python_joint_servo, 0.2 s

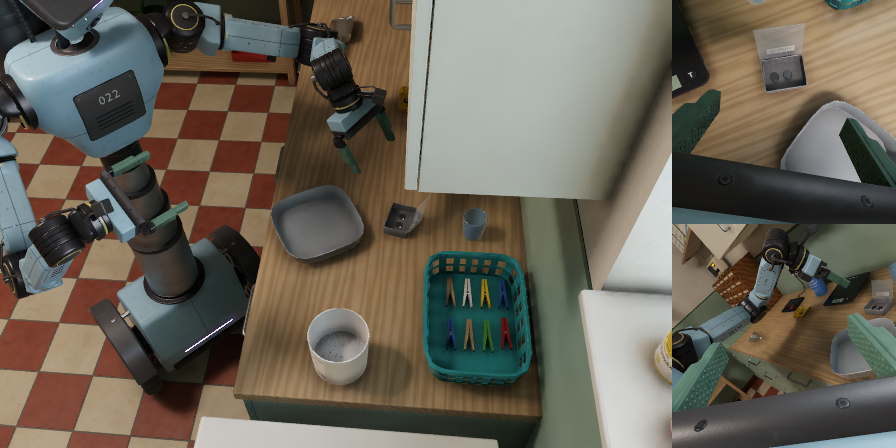R joints 43 15 -11 107 -77 81 -10, 422 -43 347, -6 100 -7, 91 3 -40, 110. L joints 53 57 -33 106 -126 99 37, 512 394 200, 45 13 -88, 16 -98 -6, 110. Torso joints 307. Camera 1263 -272 1207, -50 37 -78, 63 77 -4
right.servo_j([0.743, 0.263, -0.186, 1.872, -1.352, 1.415, -0.168])
right.gripper.move(0.110)
left.servo_j([0.919, 0.995, -0.574, 1.857, -2.193, 1.730, 0.654])
left.gripper.move(0.110)
torso.move(0.307)

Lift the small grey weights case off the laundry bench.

right.servo_j([0.743, 0.263, -0.186, 1.871, -1.351, 1.415, -0.168])
left.servo_j([0.934, 0.890, -0.627, 1.665, -2.288, 1.691, 0.710])
